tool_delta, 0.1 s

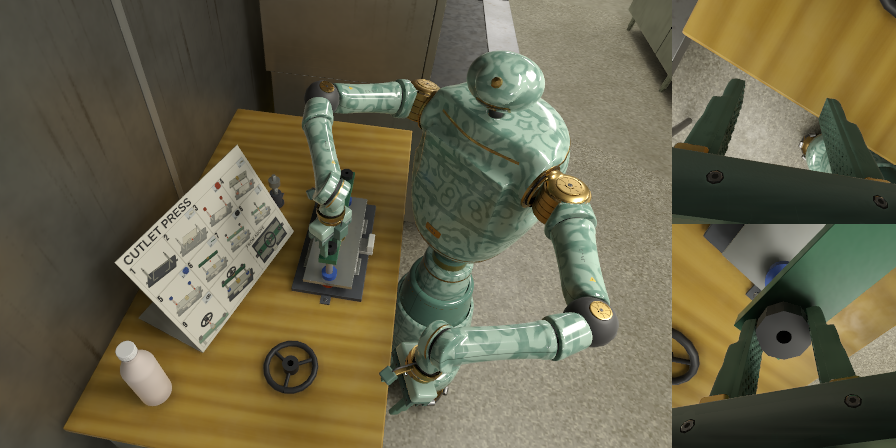R 11 928 720, 0 100 0, 67 0 75, 35. L 143 932 338, -34 94 -7, -18 1 98, 58. Base. Camera 2051, 2 76 65, 100 -3 0

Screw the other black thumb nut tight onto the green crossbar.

R500501499500500511466 L500500500 B500500500
